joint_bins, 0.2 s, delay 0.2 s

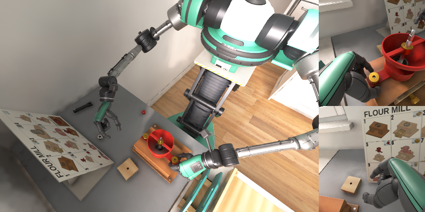R joints 29 41 -27 80 74 -41 26, 599 -223 142, 12 70 -70, 99 -17 0, 23, tips 15 20 124, 15 73 125, 6 43 74, -10 40 66, -21 39 60. L joints 71 45 -98 90 78 -20 44, 522 59 105, -14 -54 -83, -97 23 1, 23, tips 15 -20 124, 15 -74 125, 6 -43 74, -10 -40 66, -22 -40 59. Torso joints 367. Base. Camera 733 87 775, -48 -30 -82, -59 81 5

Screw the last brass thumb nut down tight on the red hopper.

128 128 128 128 128 128 128 61 128 128 128 128 128 128 128 128 128 128 128 128 128 128 128 107 128 150 141 76 100 179 61 128 128 128 128 128 128 128 128 128 128 128 128 128 128 128 128 128 128 128
